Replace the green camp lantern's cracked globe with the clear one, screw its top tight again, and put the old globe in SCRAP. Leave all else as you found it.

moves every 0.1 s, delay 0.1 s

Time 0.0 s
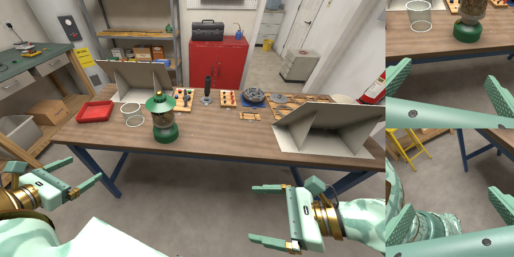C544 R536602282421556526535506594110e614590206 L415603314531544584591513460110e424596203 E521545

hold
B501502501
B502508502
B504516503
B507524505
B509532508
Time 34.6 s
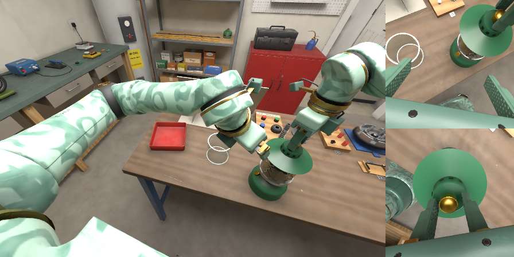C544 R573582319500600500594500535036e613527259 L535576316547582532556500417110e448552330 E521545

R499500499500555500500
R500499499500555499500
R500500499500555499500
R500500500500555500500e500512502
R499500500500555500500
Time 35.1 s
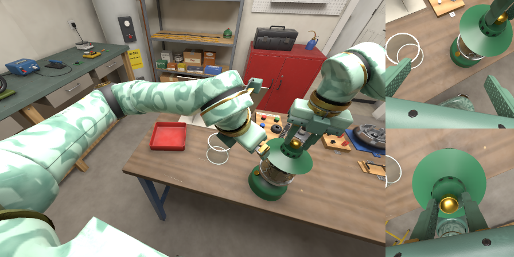C544 R573582319500600500577500436036e614532260 L535576316547582532556500417110e448552330 E521545

R500500499500554500500
R500499499500554500500
R500499499499555500500
R499500500499555500500
R499501500500554499500
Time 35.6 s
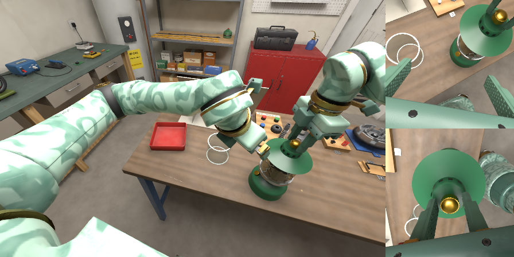C544 R573582319500600500485500401036e614537260 L535576316547582532556500417110e448552330 E521545

R500500499500555499500
R500499499500555500500
R500499500500555500500
R499500500500551500500e498514501
R499500499500532500500
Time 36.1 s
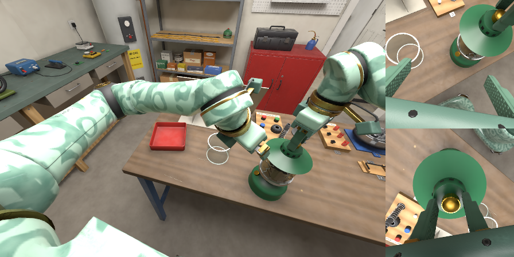C544 R573582319500600501408500461036e613544261 L535576316547582532556500417110e448552330 E521545

hold
hold
R500500500500500500478
hold
hold
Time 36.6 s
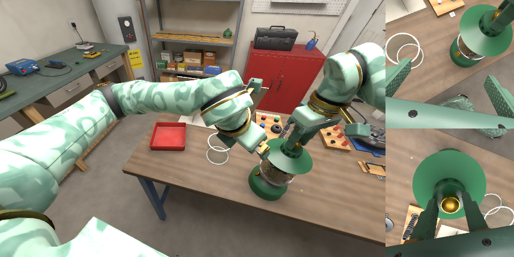C544 R572583319500600500404500471025e613545261 L535576316547582532556500417110e448552330 E521545

hold
R501499500500496500500
R501499500500477500500
R501499500500456500500
R500499500500446500500
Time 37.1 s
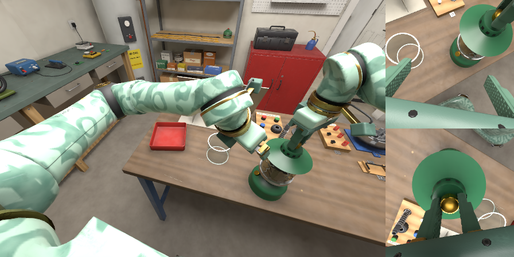C544 R573583319500600500420500441025e613542261 L535576316547582532556500417110e448552330 E521545

R501499500500445500500
R501499500500445500500
R500499500500445500500
R500499500500445500500
R500499500500445500500
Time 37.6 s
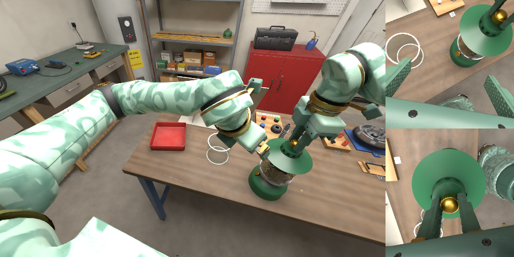C544 R572583319500600500511500401025e614535260 L535576316547582532556500417110e448552330 E521545

R500499500500445500500
R500499500500445500500
R501498500500445501500
R501498500500445500500
R500498500500445500500e500495499
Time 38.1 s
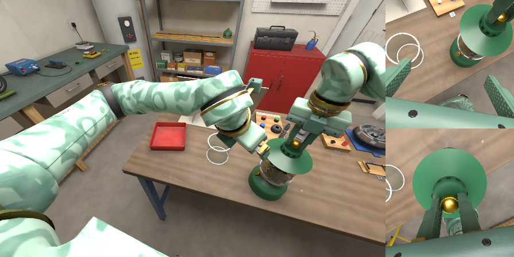C544 R573582319500600500591500459025e614530260 L535576316547582532556500417110e448552330 E521545

R500498499500445500500
R500498500500445500500
R500498500500446500500
R501498500501446501500
R500498500500445501500
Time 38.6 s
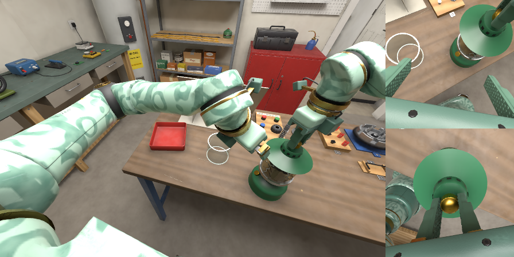C544 R572582319500600500581500558025e613526259 L535576316547582532556500417110e448552330 E521545

R500499500500445500500
R500499500500445500500
R501500500501445500500
R501500500501445500500
R501499500500445500500
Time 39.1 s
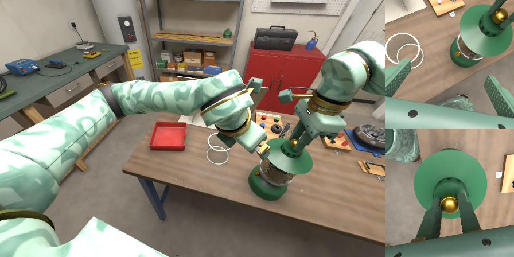C544 R573582319500600500490500600025e613522259 L535576316547582532556500417110e448552330 E521545

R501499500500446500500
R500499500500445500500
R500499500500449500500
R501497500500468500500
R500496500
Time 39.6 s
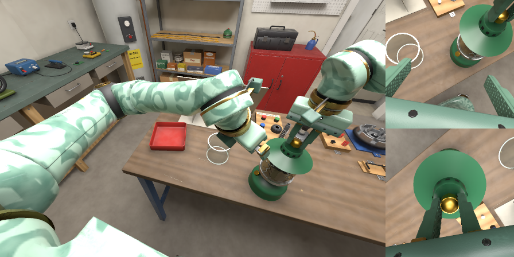C544 R573582319500600500417500555025e612519259 L535576316547582532556500417110e448552330 E521545

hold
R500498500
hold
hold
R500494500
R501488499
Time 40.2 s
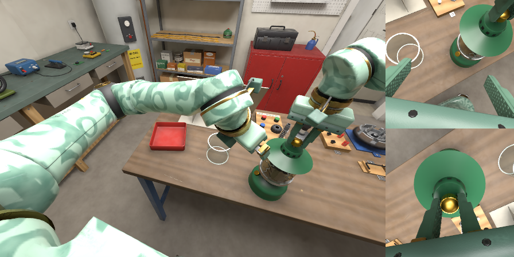C544 R573580319500600500416500554025e611518259 L535576316547582532556500417110e448552330 E521545

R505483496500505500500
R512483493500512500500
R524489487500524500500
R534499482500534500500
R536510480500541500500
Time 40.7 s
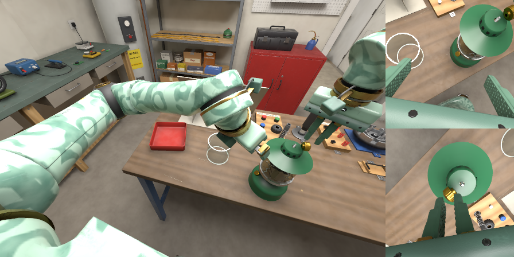C544 R584575313500600501446499584014e617516250 L535576316547582532556500417110e448552330 E521545

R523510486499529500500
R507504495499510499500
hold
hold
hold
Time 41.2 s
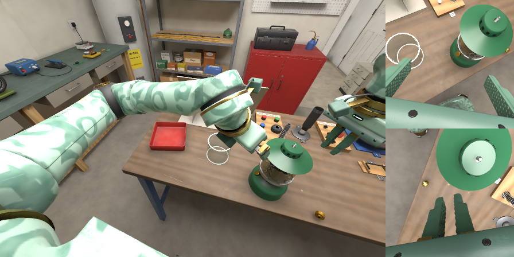C544 R588577311500600500461500592014e621518246 L535576316547582532556500417110e448552330 E521545

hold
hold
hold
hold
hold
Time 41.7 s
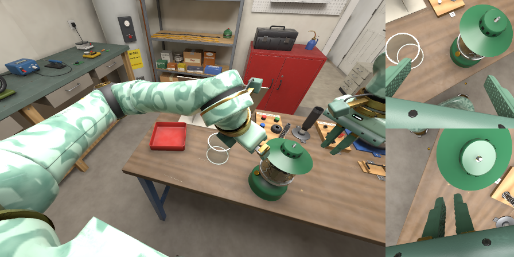C544 R588577311500600500461500592014e620518246 L535576316547582532556500417110e448552330 E521545

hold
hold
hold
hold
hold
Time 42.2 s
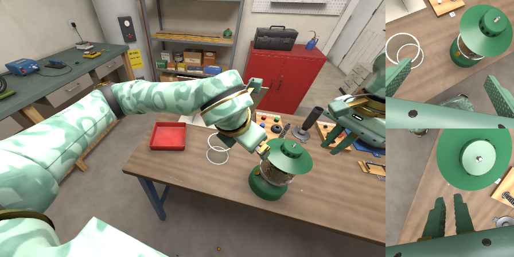C544 R588577311500600500461500592014e620518246 L535576316547582532556500417110e448552330 E521545

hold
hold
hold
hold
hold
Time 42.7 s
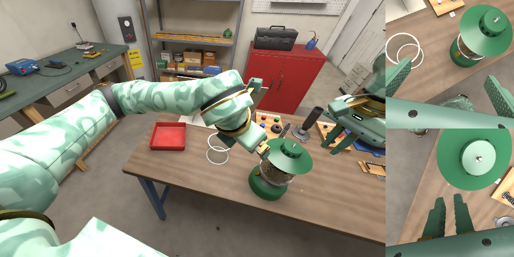C544 R588577311500600500461500592014e620518246 L535576316547582532556500417110e448552330 E521545

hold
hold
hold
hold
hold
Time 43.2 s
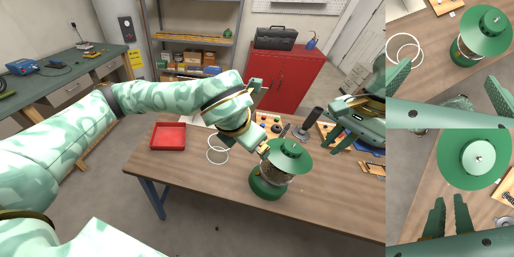C544 R588577311500600500461500592014e620518246 L535576316547582532556500417110e448552330 E521545

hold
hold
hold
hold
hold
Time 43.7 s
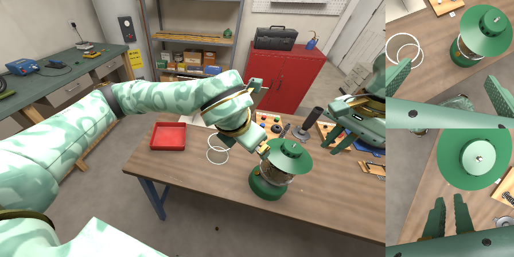C544 R588577311500600500461500592014e620518246 L535576316547582532556500417110e448552330 E521545

R498499500502506500504
R496498500504513501515
R493497501508523503500
R491496502511532504513
R489495502513539507500
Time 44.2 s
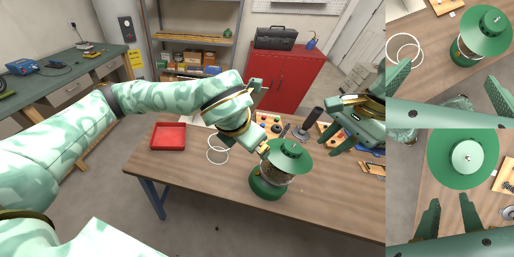C544 R585576312499599511494489599042e623520243 L535576316547582532556500417110e448552330 E521545

R488494503514542510514
R487494503514544514500
R487494503513543516514
R487494503512542519500
R487493503512541521511
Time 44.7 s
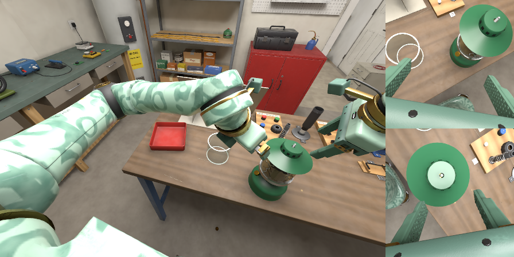C544 R579573314493592539570477567070e628528236 L535576316547582532556500417110e448552330 E521545

R488493503511538522500
R490494502510532521504
R492496501507522516500
R495497501504513511500
R497499500502506506500
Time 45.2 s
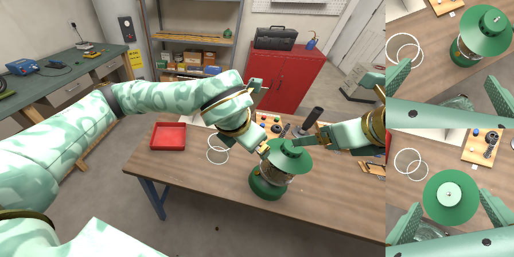C544 R574570315489581557598499520085e630535232 L535576316547582532556500417110e448552330 E521545

R499500500
R500499500500500500500
hold
R500501500
R499506502
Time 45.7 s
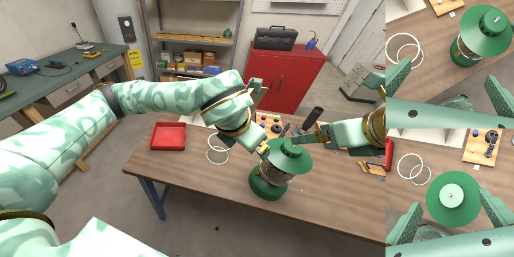C544 R574570315489581558598500519085e630535231 L535576316547582532556500417110e448552330 E521545

R499512504
R498519507
R497524510500500500494
R497524510
R498521508500500499497
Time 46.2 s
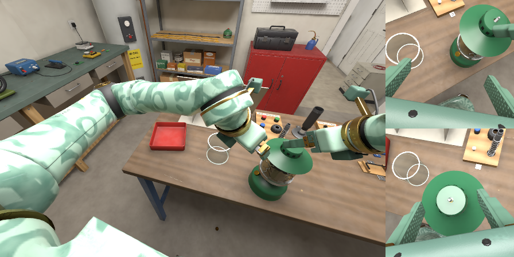C544 R573581319489581557598500519079e629540235 L535576316547582532556500417110e448552330 E521545

R499516505e498504505
R499512504
R499507502
R499504501
hold
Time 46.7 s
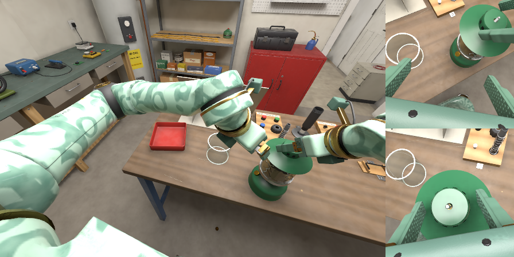C544 R572587322489581557598500519076e628543237 L535576316547582532556500417110e448552330 E521545

hold
R500499499500500500468
hold
hold
hold
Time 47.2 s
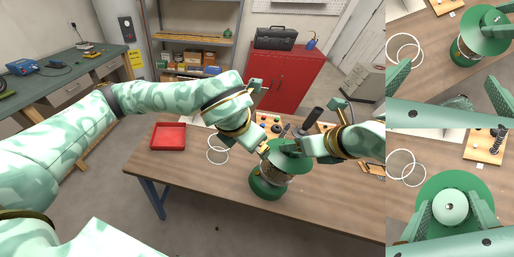C544 R572587322489581557598500519055e628543237 L535576316547582532556500417110e448552330 E521545

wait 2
R500493500
R500486500 L501500500
R500476500 L505500500500502501500
R501470500 L511501500499505503500e508493501
R505465499 L522503501498509505500e516485501
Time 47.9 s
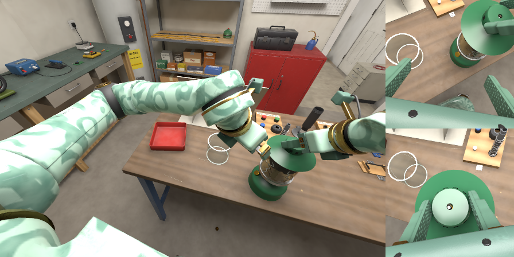C544 R572580322489581557598500519055e628538237 L537577316547583531554501416110e450551330 E521545

R512465499500501501500 L533504503498513507500e525482499
R528476499500504501500 L541505504497517508500e533486496
R542488498500506500500 L545506504496519508500e539492492
R551500497500507499500 L543506504496519507500
R553507497500507499500 L538504503496517505500
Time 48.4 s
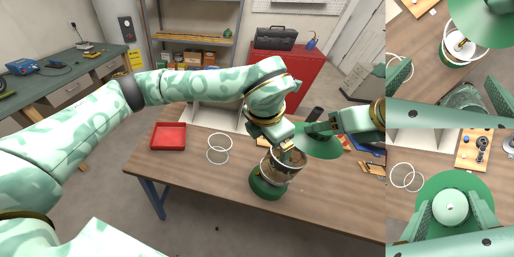C544 R586567321492581558599500513055e630534228 L557580318540591514528502404110e468544327 E521545

R548520497500508500500 L526503502497512503500
R539531498500508500500 L515501501499507501500
R529541498500508499500 L507500501
R521548498500508499500 L502499500500501500500
R515551498500507500500
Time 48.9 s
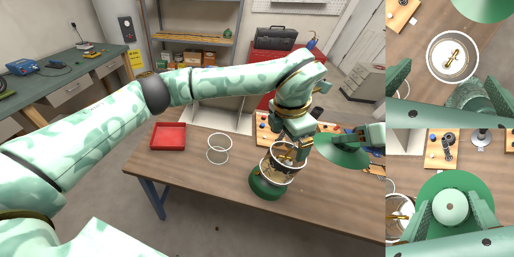C544 R609583320501581558600500498055e632542220 L567581319537593505513500401110e476543324 E521545

R514552498500507500500e499515499
R514552498501507499500e498515502
R512552498501506499500 L499500500
R509552498501505500500
R507551499501504500500
